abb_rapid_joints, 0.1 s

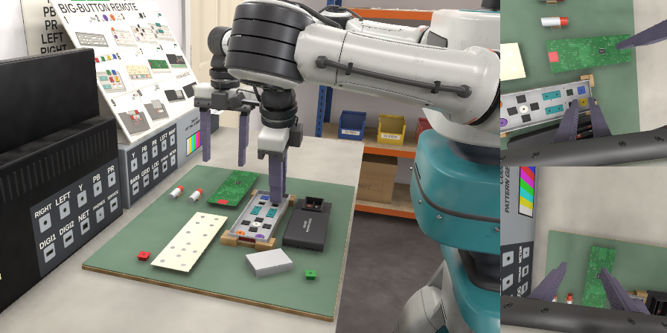R joints 97 29 -100 80 -83 84 -38, 536 -156 915, 0 1 -100, -100 4 0, 74. L joints 100 12 -106 101 99 -61 83, 390 -60 891, -1 -24 -97, -4 -97 24, 22. Torso joints 345. Base. Camera 257 773 1267, 21 -91 -36, -97 -24 3
T_ROB_R: MoveAbsJ [96.9,29.0,-100.0,80.1,-82.6,84.3,-37.7], vmax, fine, tool0;
T_ROB_R: g_MoveTo 74.2;
T_ROB_L: MoveAbsJ [100.1,12.5,-105.9,101.0,98.9,-61.1,83.4], vmax, fine, tool0;
T_ROB_L: g_MoveTo 22.2;
Set_torso [345.3];
Set_base [0.0,0.0,0.0];

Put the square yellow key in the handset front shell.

T_ROB_L: MoveAbsJ [101.7,13.8,-104.9,102.7,99.9,-62.6,84.3], vmax, fine, tool0;
Set_base [-0.1,0.0,0.0];
